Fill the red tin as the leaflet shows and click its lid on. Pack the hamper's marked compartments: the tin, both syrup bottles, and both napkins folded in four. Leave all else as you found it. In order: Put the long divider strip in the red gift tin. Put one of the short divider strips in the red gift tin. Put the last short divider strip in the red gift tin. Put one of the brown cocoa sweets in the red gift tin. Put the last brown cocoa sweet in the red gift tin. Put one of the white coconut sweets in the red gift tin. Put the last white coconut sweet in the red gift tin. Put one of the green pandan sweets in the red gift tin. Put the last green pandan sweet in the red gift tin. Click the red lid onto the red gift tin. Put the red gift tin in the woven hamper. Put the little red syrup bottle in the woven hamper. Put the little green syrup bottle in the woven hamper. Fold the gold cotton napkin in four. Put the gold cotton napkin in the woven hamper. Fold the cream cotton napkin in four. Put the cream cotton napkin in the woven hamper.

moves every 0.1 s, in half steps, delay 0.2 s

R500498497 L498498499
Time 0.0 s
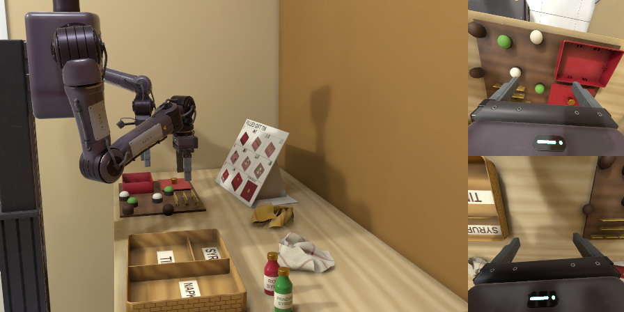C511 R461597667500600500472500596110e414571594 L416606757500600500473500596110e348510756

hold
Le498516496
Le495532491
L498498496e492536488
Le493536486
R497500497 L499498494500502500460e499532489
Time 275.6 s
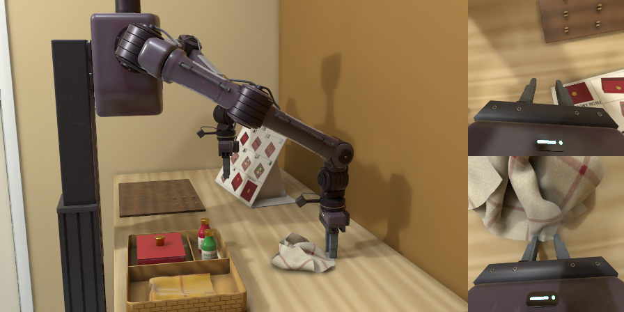C511 R566640605500600500494500600032e508533576 L494609713500600500504500600039e457499763

R495502489500500500496
R495502489
R497502490500500500496
R497502490
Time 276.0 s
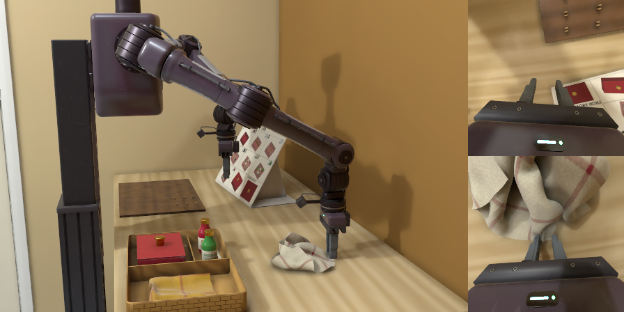C511 R566640603500600500494500600023e508533576 L494609713500600500504500600039e457499763

R497502490500500500496
R495502489
R496502492500500500496
hold
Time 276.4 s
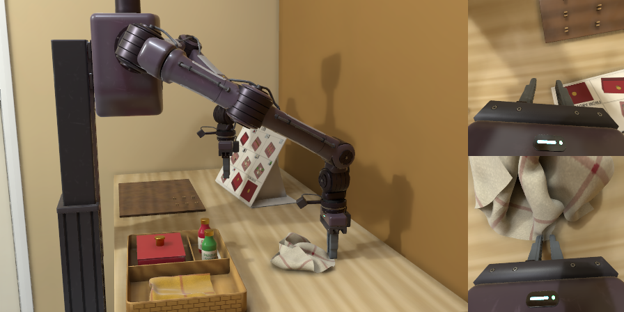C511 R566640602500600500494500600015e508532575 L494609713500600500504500600039e457499763

R495502497500500500497
hold
R494502498500500500497
hold
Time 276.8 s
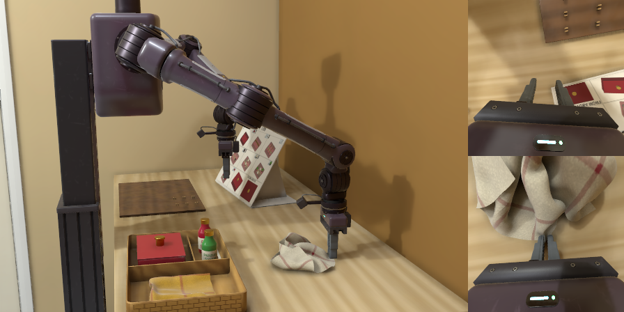C511 R566640602500600500494500600007e508532575 L494609712500600500504500600039e457499763

hold
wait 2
R494482498500496500500
R492460497500492500500
R492434497500488500500
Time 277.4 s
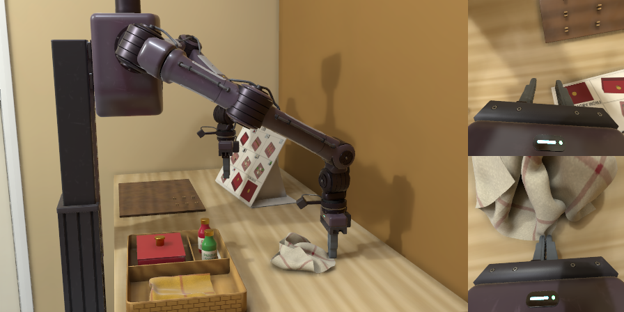C511 R566640601500600500494500600002e508532574 L494609712500600500504500600039e457499763

R487416498500484500500
R490408497500482500500
R488410499500480500500
R487416501500476500500
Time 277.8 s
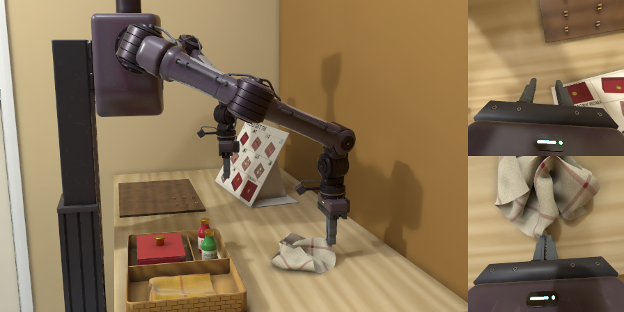C511 R565627601500600500485500599002e508527564 L494609712500600500504500600039e457499763

R487422501500474500500e507462483
R487434501499470502500e507456487
R487442501499464502500e509456494
R487444501502462501500e509454494
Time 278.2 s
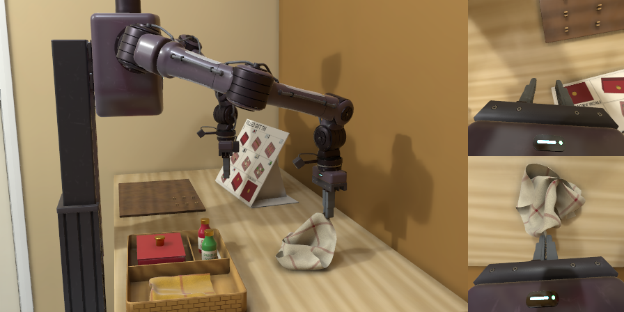C511 R563607601501600500465500594002e508516555 L494609712500600500504500600039e457499763

R488444503502462501500e508450496
R486446502500464500500e508444499
R486444502500464500500e506440499
R487444501500462500500e503444500 Le507498497
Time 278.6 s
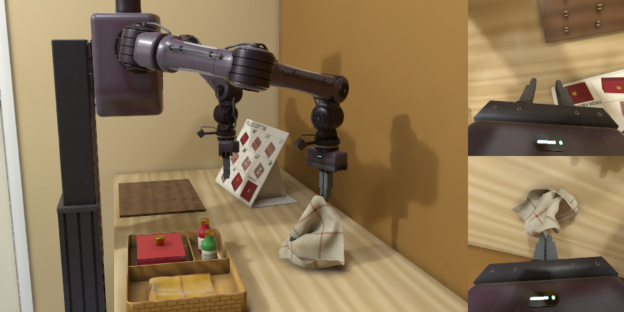C511 R561597601500600500443500582002e508508553 L494609712500600500504500600039e457499763

R486446502500462500500e500448503
R485446504499462502500e499442504
R487444505499462502500e499438509
R483448507500464500500e495446507 L498498499500504497500
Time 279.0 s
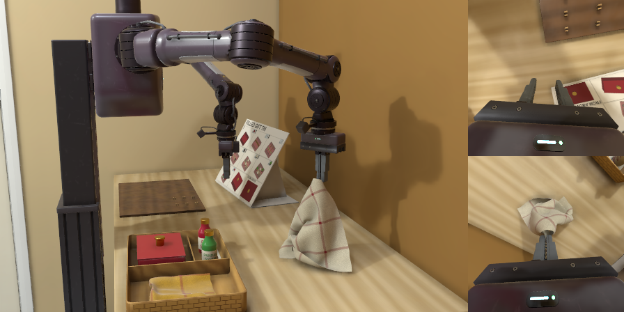C511 R558583602500600500420500560002e508491551 L494609712500600500504500600039e457499763

R483450510500464500500e494454505 L502494497496510495500
R483454510500464500500e494456508 L505492493493516490500
R483460513503464500500e493460507 L506490492490518486500
R485464514506464499500e492472501 L507488493490520486500
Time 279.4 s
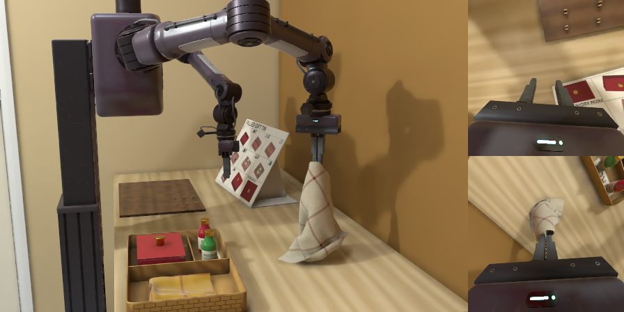C511 R555572604500600500406500535002e506480551 L495609712503600498509502600039e455499764

R485470514506466499500 L507488493489520487500
R490482507503478500500 L505492493493512493500
L500498497
hold
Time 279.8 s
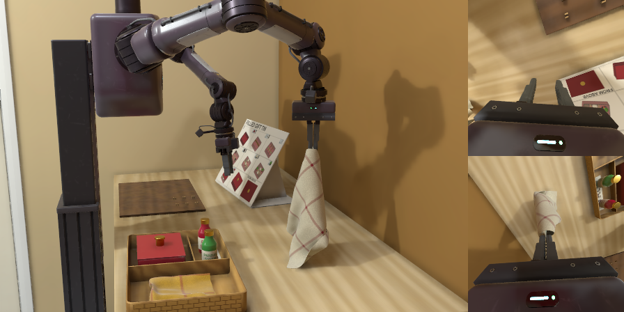C511 R552566607500600503401500512002e504476550 L496607710511599490523507597039e449498767

hold
hold
hold
R494498498
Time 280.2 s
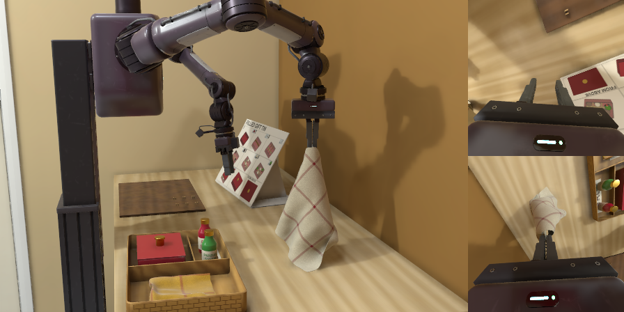C511 R552565607500600504400500508002e504476550 L497607710512599489524508597039e448498767

R495498497 L496500499
hold
hold
hold
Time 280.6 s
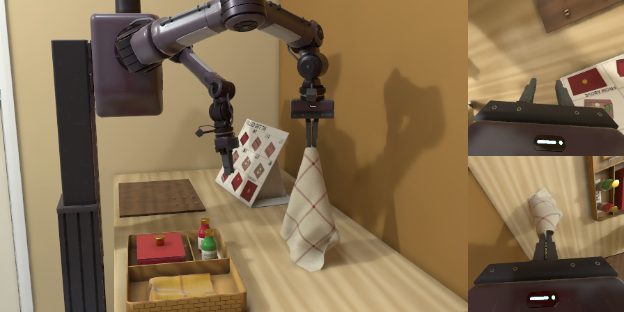C511 R551565607500600504400500509002e504476550 L496607710512599489524508597039e448498767

R490486507503484500500 L502494497495508494500
R484474516506468499500 L505490493491516489500
R482468519507464497500 L504488491490520486500
R482470519507464497500 L504488491490520486500e467508511
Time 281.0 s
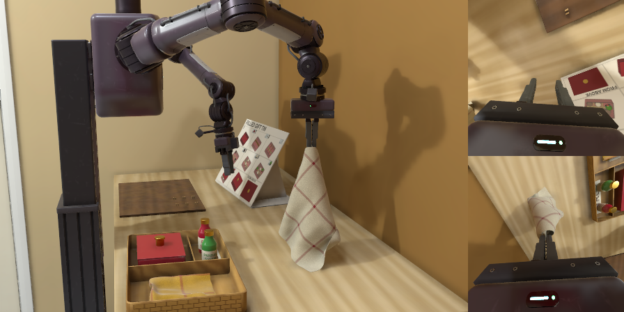C511 R551563608500600505400500500002e503475549 L497606710514598486528510595039e445499768

R482470519507462497500 L507488490490520486500e463518510
R482472519506462499500 L509488491490522486500
R482472519506464499500 L506490492489522487500
R480472520506464499500 L507488490488520486500
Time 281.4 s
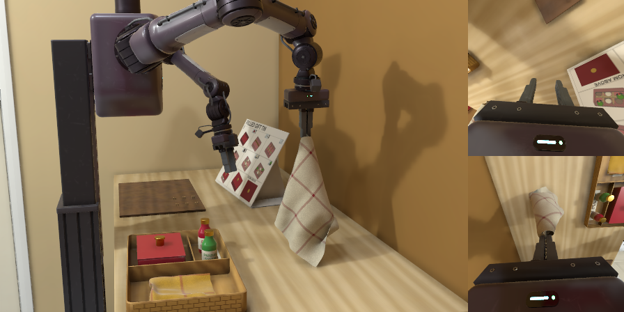C511 R547557612500599510404503472002e501472548 L498604708521595476544512589039e437501771

R480474520506462499500 L505488489489518487500
R479476522507462497500e497484508 L504488491490520486500
R479476522507464497500 L505488489489520485500
R478478521506466499500 L504488491488520486500
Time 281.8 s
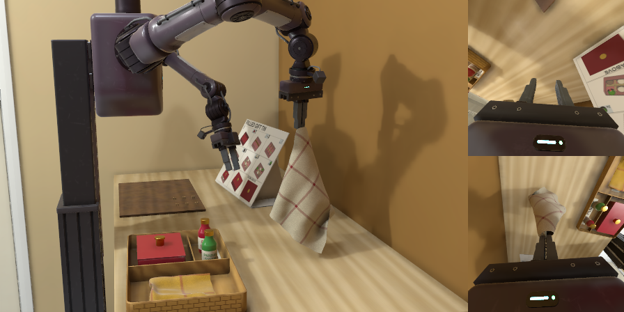C511 R544552616497599513414504450002e500471548 L500602706525591466557514581039e433501772

R478480524507464497500 L504486491489520487500
R481482526509464494500 L505486489490520486500
R480484528510464493500 L505488489490520486500
R479484526510464493500 L504488491489520487500
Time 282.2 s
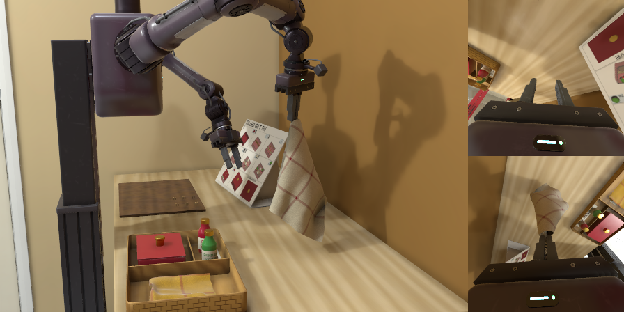C511 R539547622495598518433510426002e499468549 L501599704528584453572514568039e428502772

R477486528510466493500 L504486491489520487500
R478488531510466493500 L504486491490520486500
R479488529507464493500e503490510 L504488491490520486500
R478488531507464493500e502488511 L503488490489520487500
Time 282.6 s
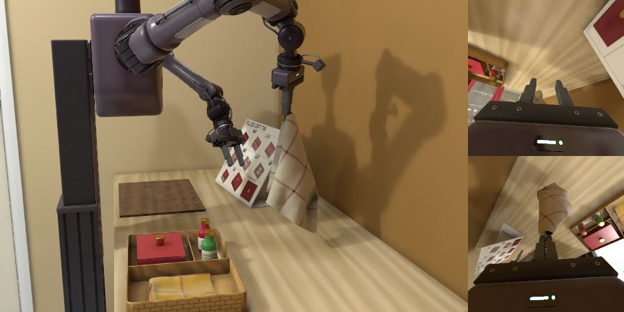C511 R536544628495597523453518413002e499467548 L503597702528578444581511557039e427502772

R478490531510466493500e501494508 L503488490489520487500
R476490530510466493500 L503488490489520487500
R476488530510464493500 L503486490490520486500
R477490528509466494500 L503486490490520486500
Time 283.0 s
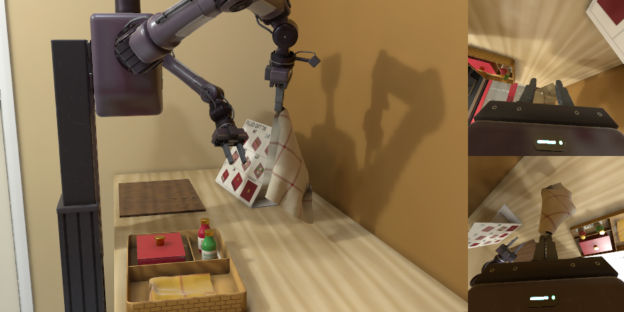C511 R531542635494596528479526406002e499466550 L504594700527570434590506543039e428502772

R483492524507472493500 L501488491493516490500
R487494515505480496500 L500492493495510494500
R491496506504490498500 L500496497496504495500
L500498497498502499500
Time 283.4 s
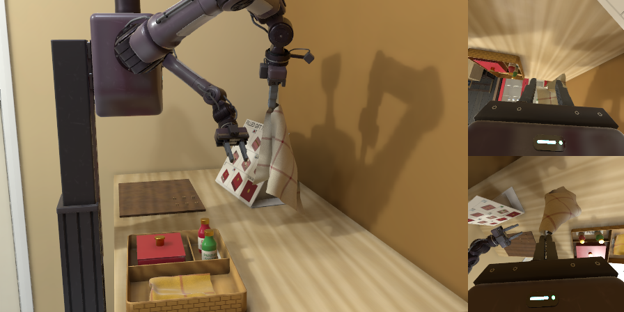C511 R527540642491594532504532405002e499465551 L505592698523563426596500529039e430502772

hold
hold
hold
hold
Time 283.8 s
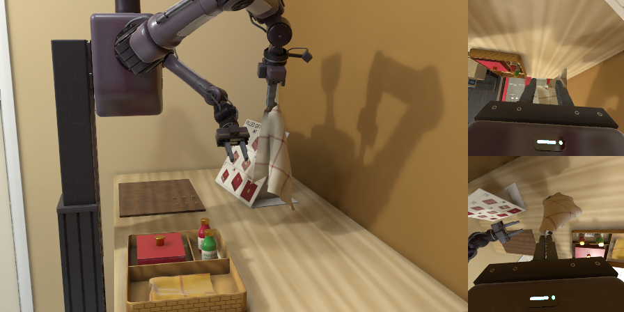C511 R526540643491594533509534406002e499465551 L505592698522561424596499527039e430503772

R498500499
R500500497 L500498497
hold
hold
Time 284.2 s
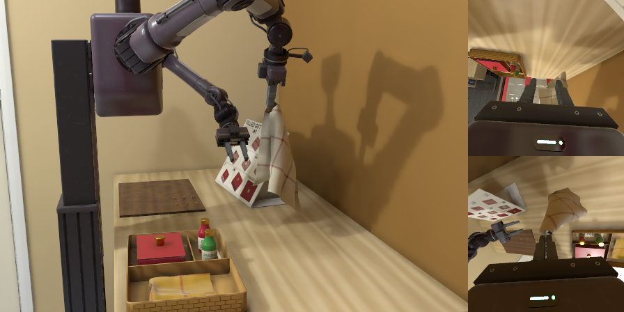C511 R526540643491594533509534406002e499465551 L505592698522561424596499527039e430503772

hold
hold
hold
hold
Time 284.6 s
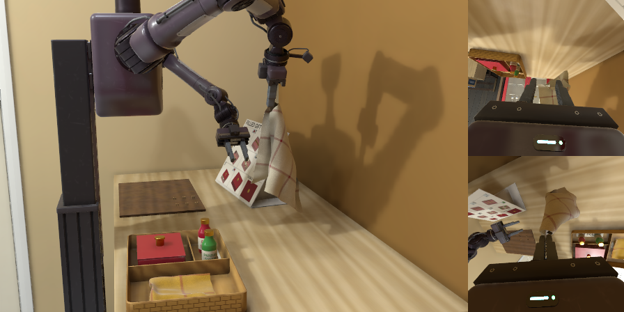C511 R526540643491594533509534406002e499465551 L505592698522561424596499527039e430503772

hold
hold
hold
hold
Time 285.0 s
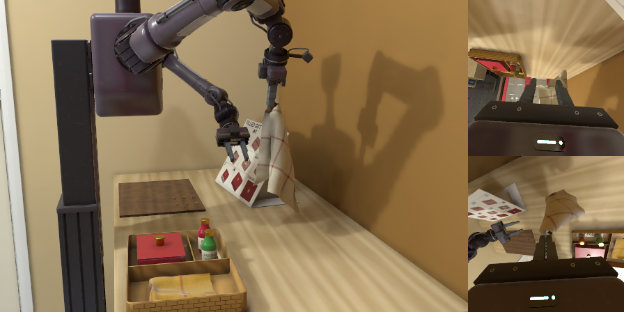C511 R526540643491594533509534406002e499465551 L505592698522561424596499527039e430503772

hold
hold
hold
hold
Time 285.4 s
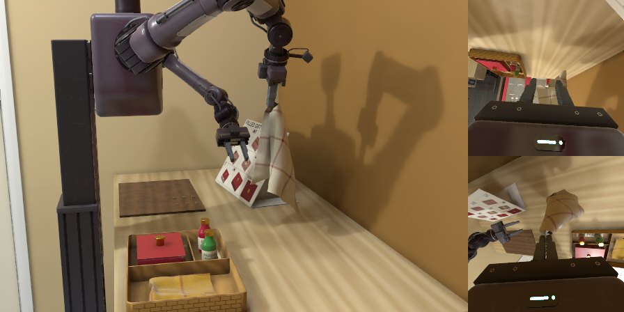C511 R526540643491594533509534406002e499465551 L505592698522561424596499527039e430503772

hold
hold
hold
hold
